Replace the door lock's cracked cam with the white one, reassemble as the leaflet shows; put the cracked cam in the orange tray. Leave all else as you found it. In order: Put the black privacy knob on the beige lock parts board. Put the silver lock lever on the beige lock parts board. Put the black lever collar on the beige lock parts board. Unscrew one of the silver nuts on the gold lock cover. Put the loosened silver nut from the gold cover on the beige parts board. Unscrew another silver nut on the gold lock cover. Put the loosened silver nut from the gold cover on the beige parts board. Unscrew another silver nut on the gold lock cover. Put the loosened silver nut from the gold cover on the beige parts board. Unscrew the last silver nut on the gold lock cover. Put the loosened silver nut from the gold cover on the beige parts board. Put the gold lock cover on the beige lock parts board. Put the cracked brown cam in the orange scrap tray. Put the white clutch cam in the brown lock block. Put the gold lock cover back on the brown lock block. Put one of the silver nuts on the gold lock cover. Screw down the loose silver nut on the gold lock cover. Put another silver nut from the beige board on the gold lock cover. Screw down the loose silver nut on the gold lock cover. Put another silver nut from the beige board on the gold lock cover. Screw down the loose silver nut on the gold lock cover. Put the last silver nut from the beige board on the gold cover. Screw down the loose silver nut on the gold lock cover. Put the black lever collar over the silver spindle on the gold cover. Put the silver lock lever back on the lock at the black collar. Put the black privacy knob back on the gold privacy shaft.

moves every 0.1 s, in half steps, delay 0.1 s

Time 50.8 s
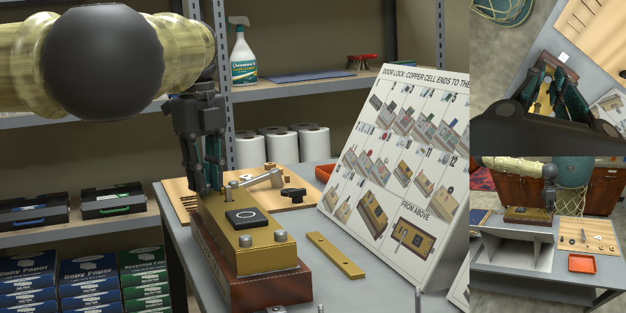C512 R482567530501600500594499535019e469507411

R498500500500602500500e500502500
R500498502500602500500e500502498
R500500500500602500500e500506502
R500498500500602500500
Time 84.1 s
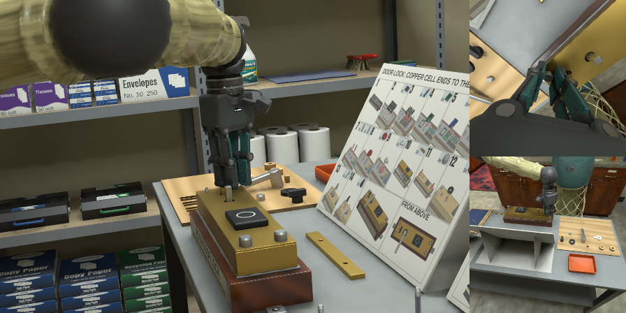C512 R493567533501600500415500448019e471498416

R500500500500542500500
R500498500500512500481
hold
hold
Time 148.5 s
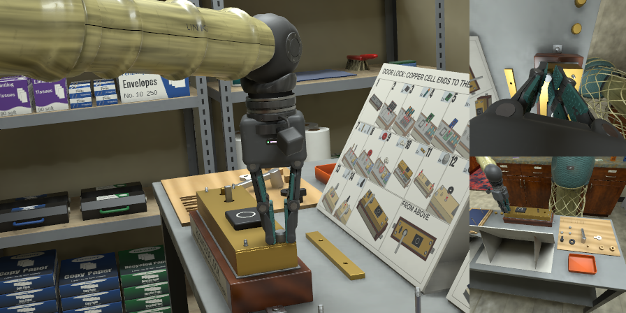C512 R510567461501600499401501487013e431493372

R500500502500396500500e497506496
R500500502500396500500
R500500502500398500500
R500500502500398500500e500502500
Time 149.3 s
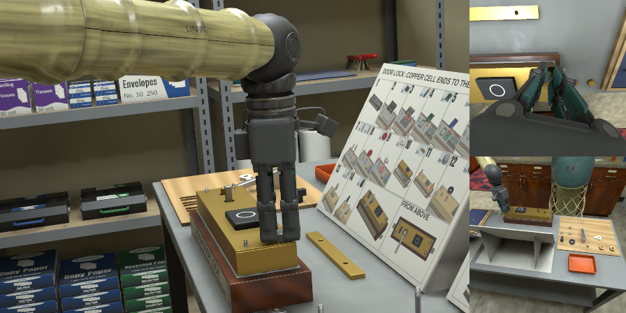C512 R510567461501600500510500400013e431494372

R500500502500398500500e502504502
R500500502500398500500
R500500502500398500500
R500500502500398500500e502504502
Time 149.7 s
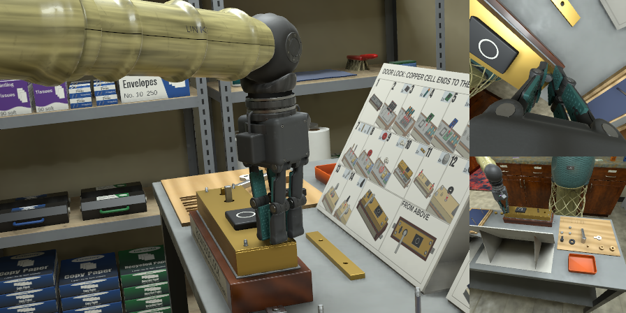C512 R510567461501600500582499443013e431493372

R500500502500398500500
R500500502500398500500e502506502
R500500502500398500500
R500500502500398500500
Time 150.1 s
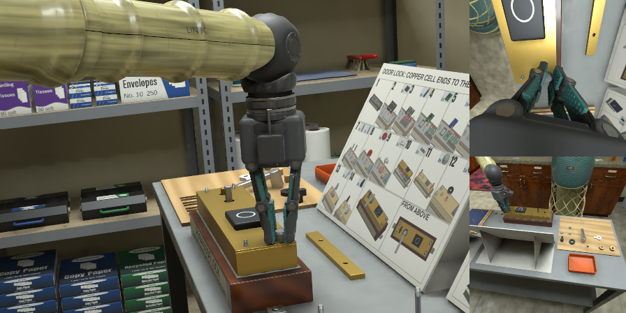C512 R510567461501600499600499506013e431494372

R500500502500398500500e502504502
R500500502500398500500
R500500502500398500500
R500500502500398500500e497506496
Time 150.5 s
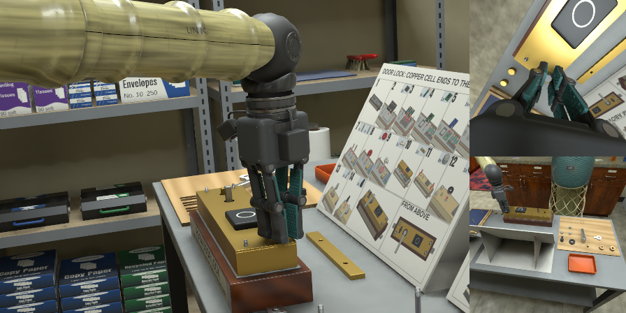C512 R510567461501600499568500573013e431494372

R500500502500398500500
R500500502500398500500
R500500502500398500500e500502500
R500500502500398500500
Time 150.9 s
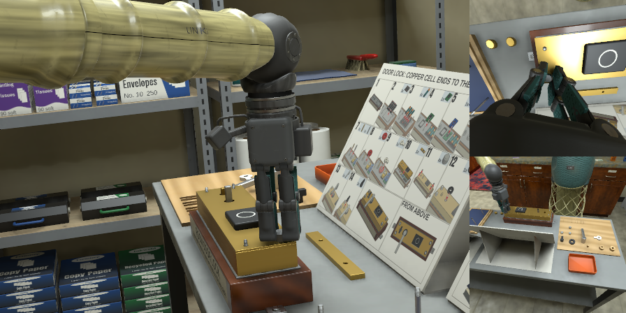C512 R510567461501600499488501599013e431495371

R500500502500418500500
R500500502500458500500
R500500502500488500514
R500500502500502500506
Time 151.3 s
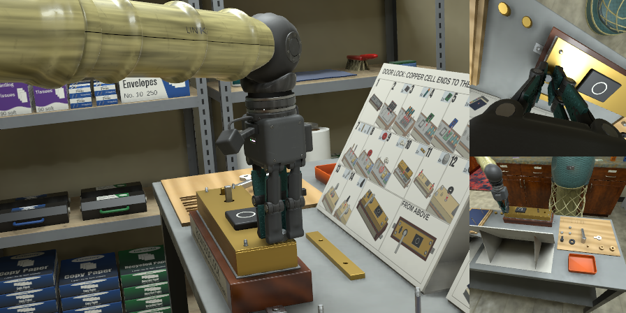C512 R510567461501600499461501592018e431495372

R498500502500524500500e497508496
R498498502500562500500
R498500500500592500500
R500498502500600500500e500498500
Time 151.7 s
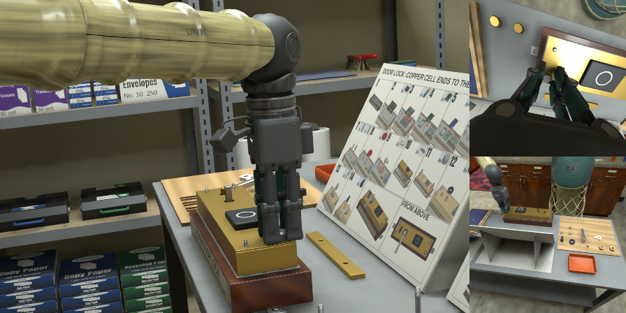C512 R510567461501600500500500600019e431495372

R498500502500602500500
R500500500500602500500e500500500
R500500500500600500500
R500498502500600500500e502502502
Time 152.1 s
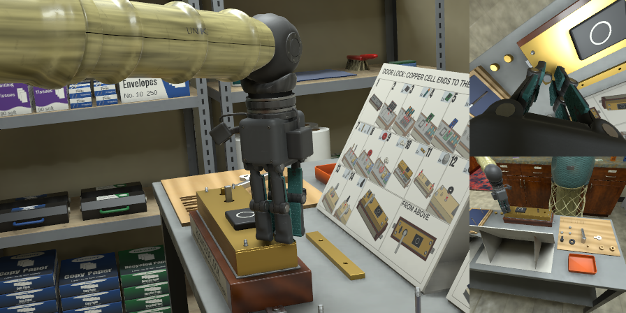C512 R510567461501600500569500572019e431495372

R498498502500602500500
R498500500500602500500
R500500500500600500500e500500500
R500498502500600500500
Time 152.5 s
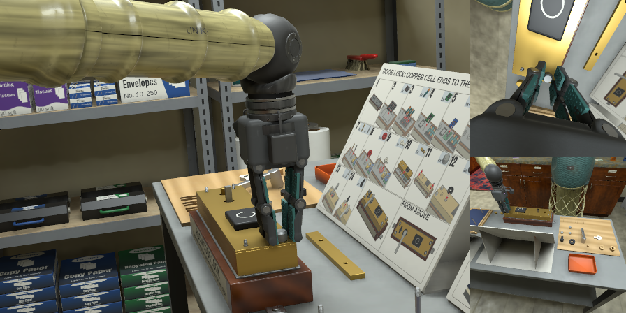C512 R510567461501600500600499505019e431494371

R500498502500602500500
R498498502500602500500e500502500
R498498500500602500500
R498500500500602500500
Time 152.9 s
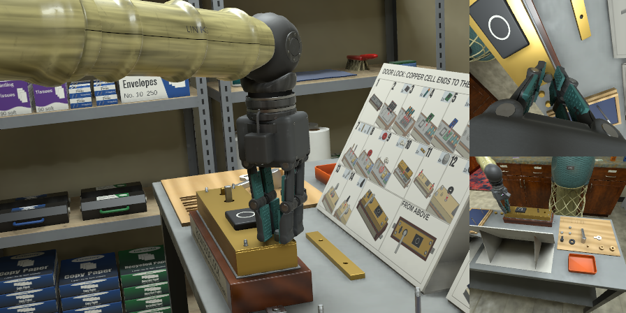C512 R510567461501600500569499427019e431494371

R500500502500602500500e500498500
R500500502500602500500
R500500500500600500500e500500500
R500498500500600500500
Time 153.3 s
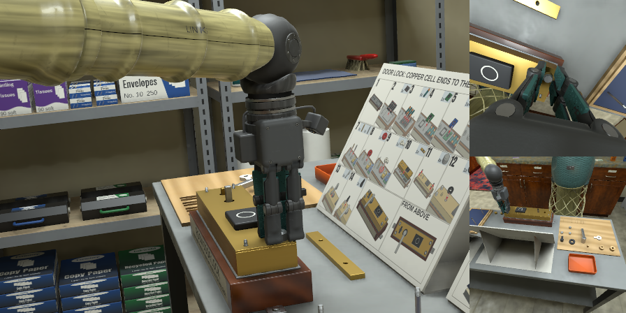C512 R510567461501600500509500400019e431494372

R498500502500600500500e500500500
R498498502500602500500
R498498502500602502500e500498500
R500498502500602500500
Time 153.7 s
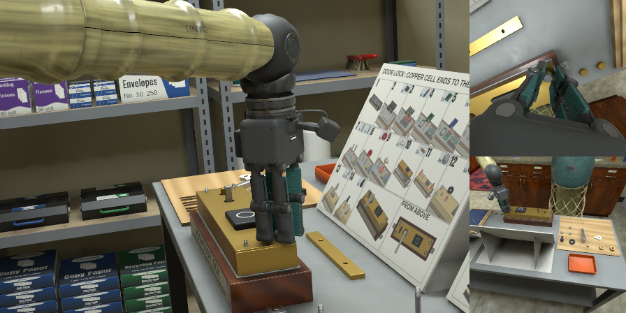C512 R510567461501600500438500422019e431493372

R500500500500602500500e500502500
R500498500500602500500
R500500500500600500500
R500498502500598500500e500498500
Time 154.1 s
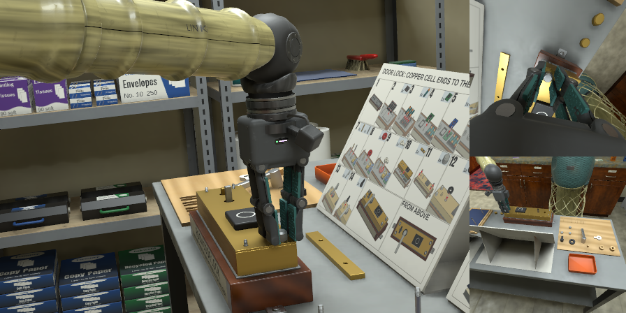C512 R510567461501600500401501487019e431492372

R498498502500568500500
R498500502500528500481
hold
hold
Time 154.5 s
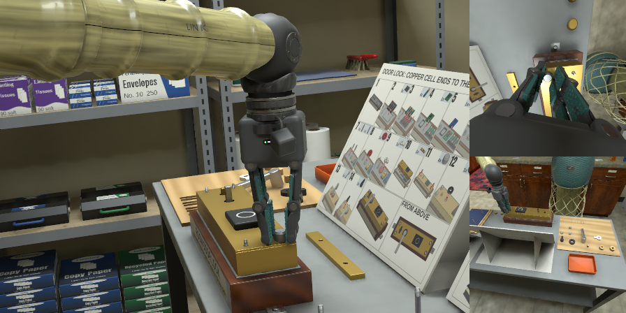C512 R510567461501600500402501517014e431493372

hold
R500498502500496500500
R500498502500464500500
R500498502500426500500e500506498
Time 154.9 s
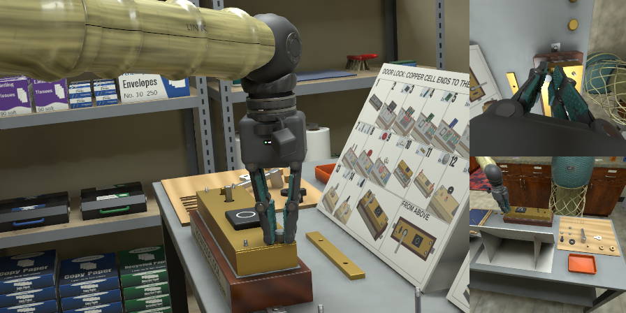C512 R510567461501600500400501506014e431492372

R500498502500404500500
R500498502500398500500
R500498502500398500500e500502500
R500498502500398500500
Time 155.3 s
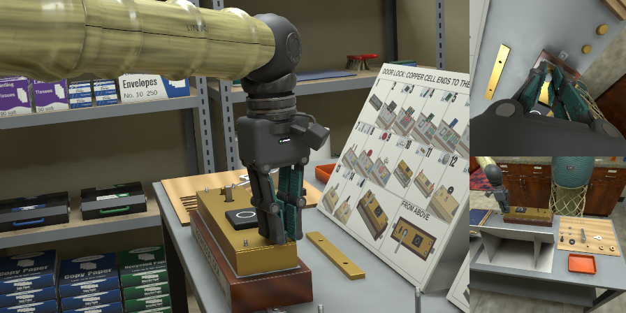C512 R510567461501600500422500438014e431493372

R500498502500398500500
R500498502500396500500e497504496
R500498502500398500500
R500498502500398500500
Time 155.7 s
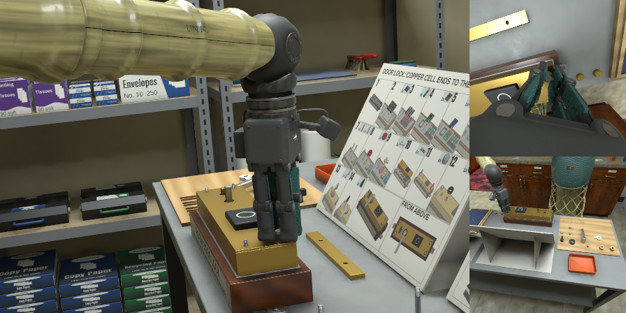C512 R510567461500600500487500401014e431493372

R500498502500398498500e500502500
R500498502500398498500
R500498502500398500500e502506502
R500498502500398500500
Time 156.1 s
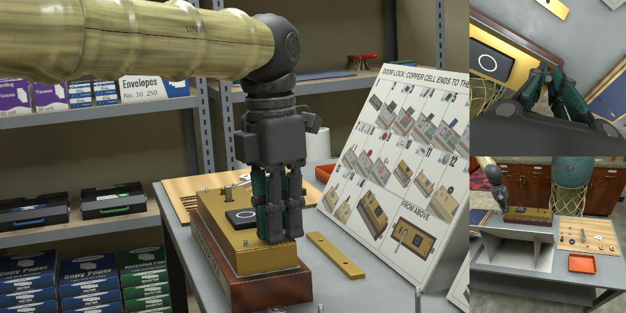C512 R510567461500600499560499420014e431494372

R501498504500398500500
R501498504500398500500e500504498
R501498504502398500500
R500498502502398500500
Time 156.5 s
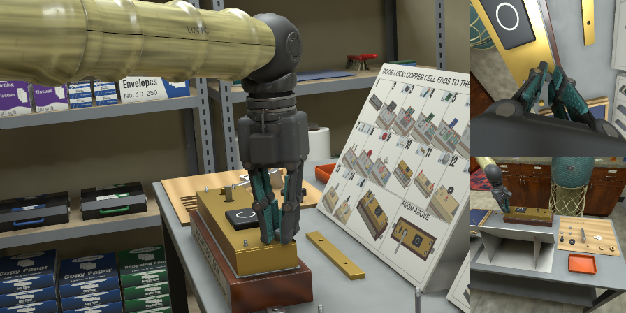C512 R510567461500600500600500492014e431494372

R500498502500398500500e497506496
R501498504500398498500
R499498504502398500500
R499498504502398500500
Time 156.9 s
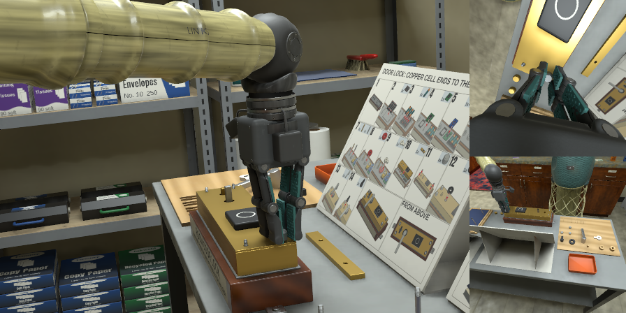C512 R510567461500600499583500556014e431494372

R499500504500398500500e497506496
R498500502500398500500
R498500502502398500500
R498500502502398500500e498504498
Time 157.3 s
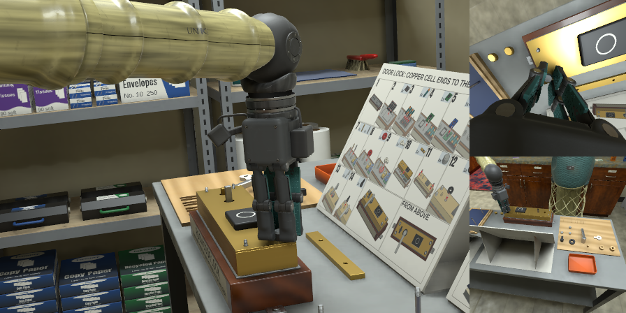C512 R510567461501600499512500599014e431495372

R498500502500398500500
R498500502500410500500
R498500502500448500500
hold
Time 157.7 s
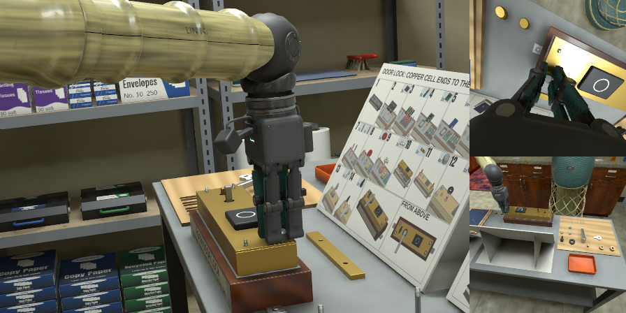C512 R510567461501600499462501592014e431495371

hold
R498500502500502502514
R500500502500512502505e502510500
R500498502500546500500
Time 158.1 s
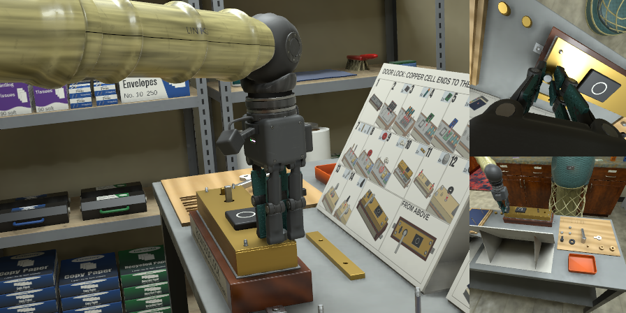C512 R510567461500600500468501595028e431495372

R500500500500582500500
R500498502500598500500
R498498502500602500500e500504500
R498498500500602500500
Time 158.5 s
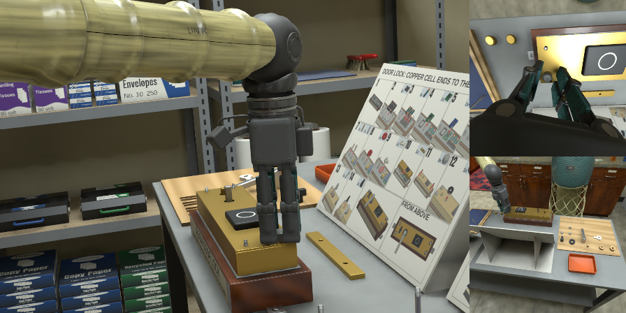C512 R510567462501600500530500595019e431495372

R500500500500602500500
R500498502500600500500e500498500
R498500502500600500500
R498500500498602500500
